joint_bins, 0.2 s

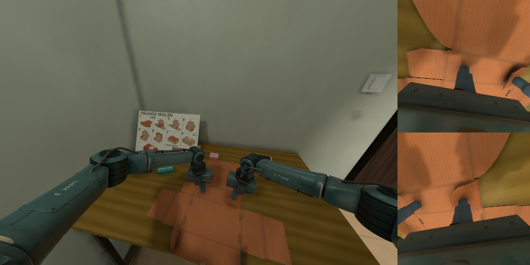R joints 74 22 -94 73 -96 68 -122, 524 -70 30, 1 17 -99, -11 -98 -17, 0. L joints 75 18 -97 63 90 -67 38, 543 74 15, -2 -17 -99, -10 -98 17, 0. Torso joints 398. Base. Head 11 29. Camera 117 17 573, 86 16 -49, 18 -98 0

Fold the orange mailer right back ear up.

125 125 127 124 126 125 128 0 137 139 130 141 128 118 130 0 128 128 128 128 128 128
